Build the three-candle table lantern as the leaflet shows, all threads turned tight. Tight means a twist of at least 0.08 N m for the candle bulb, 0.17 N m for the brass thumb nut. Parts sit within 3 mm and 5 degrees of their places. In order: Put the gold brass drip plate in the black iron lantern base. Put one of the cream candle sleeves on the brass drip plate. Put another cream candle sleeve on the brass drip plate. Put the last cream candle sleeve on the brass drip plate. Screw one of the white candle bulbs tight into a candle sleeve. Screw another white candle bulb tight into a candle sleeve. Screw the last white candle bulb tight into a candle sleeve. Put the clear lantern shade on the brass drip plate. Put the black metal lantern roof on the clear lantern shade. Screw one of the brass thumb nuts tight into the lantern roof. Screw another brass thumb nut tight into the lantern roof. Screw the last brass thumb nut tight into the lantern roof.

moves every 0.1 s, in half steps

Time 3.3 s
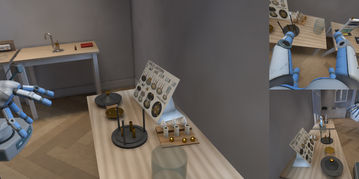C525 R409603429571570507475534409160t500407658i593500658m500593658r407500658e311572461

hold
R500494500
R500480500e500482500
R500464500e500464500
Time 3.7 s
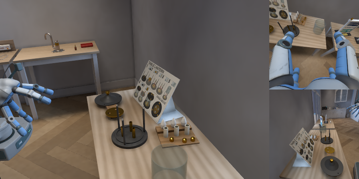C525 R410600429571570506475534409160t500407658i593500658m500593658r407500658e311571461

R500452500e501454498
R500450500e503456497
R500452500e501458498
R500460500e499458502
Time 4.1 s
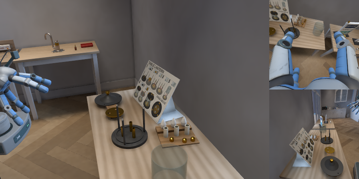C525 R409590429571570506475534409160t500407658i593500658m500593658r407500658e312562460

R500474500e496460505
hold
hold
hold
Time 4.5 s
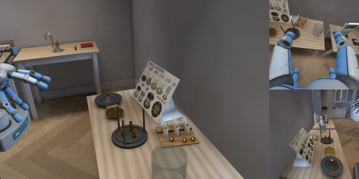C525 R409588429571570507475534409160t500407658i593500658m500593658r407500658e311557461

hold
hold
B502500498
B510500490
B523500477
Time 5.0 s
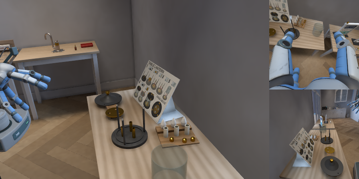C525 R410588428571570506474534410160t500407658i593500658m500593658r407500658e312557461

R504502500 B535499463
B546498453
R501500498 B554497446
B559497442
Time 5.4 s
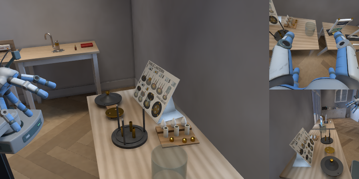C525 R418588412571570496462534414160t500407658i593500658m500593658r407500658e326557458

B561497440
R498500499 B560497442
B556497445
B548498453
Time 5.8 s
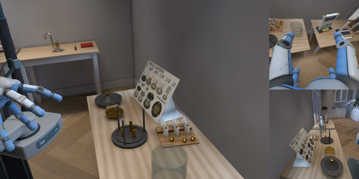C525 R427588389569570483447534422160t500407658i593500658m500593658r407500658e344557451

B538498463
R497498501 B527499474
B514499487
R501498503 B506499504
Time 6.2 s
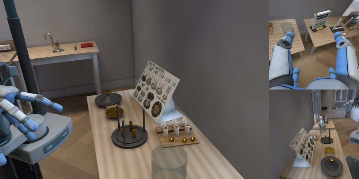C525 R430588377567571478440534427160t500407658i593500658m500593658r407500658e352557446

R499498504 B507500520
B515500538
R507502498 B522500553
R506500500 B525501562
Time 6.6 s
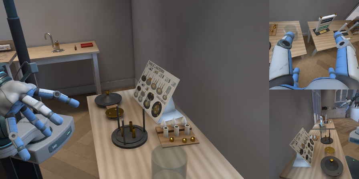C525 R445588383569570484448534422160t500407658i593500658m500593658r407500658e362557444

B525501565
B524501559
B520501547
B512500531
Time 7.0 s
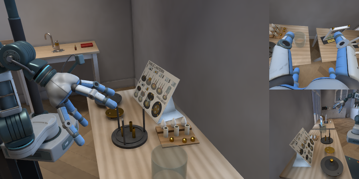C525 R472588397571570496462534414160t500407658i593500658m500593658r407500658e379557442

B505500512
R492498499
hold
hold
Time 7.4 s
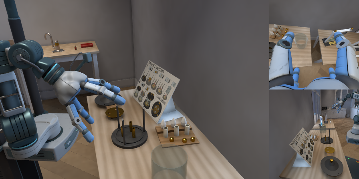C525 R475588399571570498464534413160t500407658i593500658m500593658r407500658e381557443

hold
hold
hold
hold
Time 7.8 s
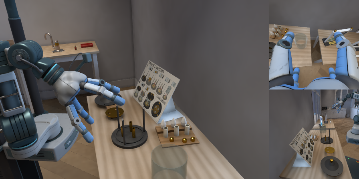C525 R474588399571570498464534413160t500407658i593500658m500593658r407500658e381557442

B502500506
B509500520
B517501538
R507502503 B523501554
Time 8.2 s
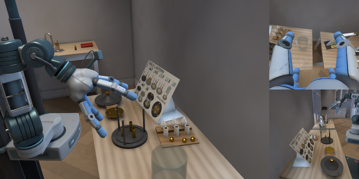C525 R485588406571570503470534411160t500407658i593500658m500593658r407500658e387557443

B526502562
B527502563
B524502556
B519501542
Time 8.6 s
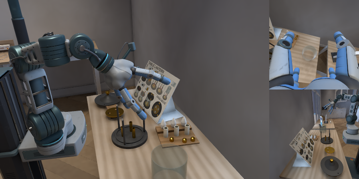C525 R509588428569571516487534407160t500407658i593500658m500593658r407500658e405557446

B512501525
hold
R497498497
hold
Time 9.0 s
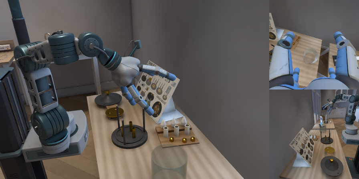C525 R512588431569570518489534407160t500407658i593500658m500593658r407500658e410557447

hold
R502502501
hold
hold
hold
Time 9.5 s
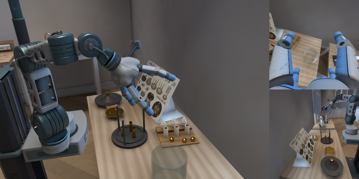C525 R512588431569570518489534407160t500407658i593500658m500593658r407500658e410557447

R510506513500498500500t500509500i491500500m500491500r509500500
R522512526501494503500t500512500i488500500m500488500r512500500
R539522548500488504500t500511500i489500500m500489500r511500500
R552532565502484507500t500511499i490500499m500490499r510500499
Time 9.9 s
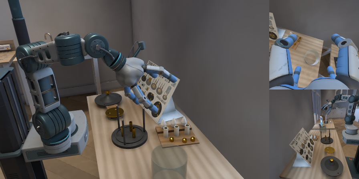C525 R516590436567571521493534406146t500418658i583500658m500583658r417500658e413557447

R558542587501482509500t500504500i497500500m500497500r503500500
R560546599499480508500t500508501i488500502m500488502r512500502
R555548607499480508500t500504500i496500500m500496500r504500500
R547548611499480508500
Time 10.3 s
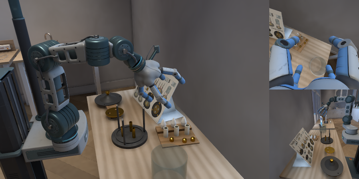C525 R528600457558576530504534406128t500426658i574500659m500574659r426500659e424557448

R537550613498480510500i499500499m500499499r501500499
R530550615496478509500t500510500i485500500m500485500r515500500
R521552616496478509500t500501500i500500499m500500499r500500499
R512552617494478510500t500498500m500502500
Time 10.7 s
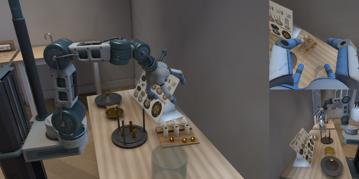C525 R535611481547580537516533407115t500433658i566500658m500566658r434500658e435557453

R504552617494480510500i507500499m500507499r493500499
R495552618492478510500
R487552617493478508500e541504531
R478552616492478510500
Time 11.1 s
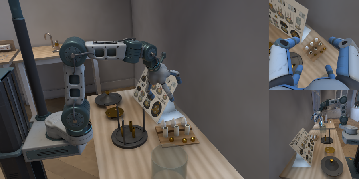C525 R534623506534585539529530409127t500427658i573500657m500573657r427500657e445557460

R469552612490478509500
R463552612490476509500
R453554608488476508500
R445552603487476506500
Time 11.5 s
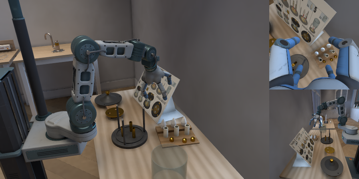C525 R526634530522590537542525413127t500427658i573500657m500573657r427500657e452558470

R435552599486476508500
R431550595486474508500
R420552585485474505500
R409550574481472503500
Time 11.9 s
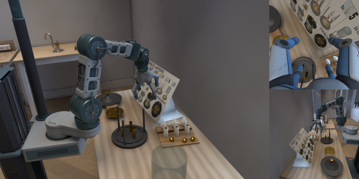C525 R511646550511595530557519420127t500427658i573500657m500573657r427500657e456559482

R399548561480470501500
R392548552478470500500
R387546546478468500500
R387546546478468502500
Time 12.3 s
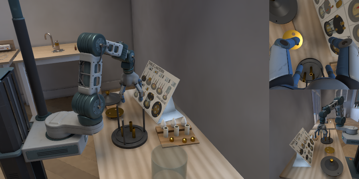C525 R488656561505598517574507433127t500427658i573500657m500573657r427500657e454560494

R389548547478468502500
R395550545480470503500
R413560537483476504500e492526574
R439568525490482505500e497528563
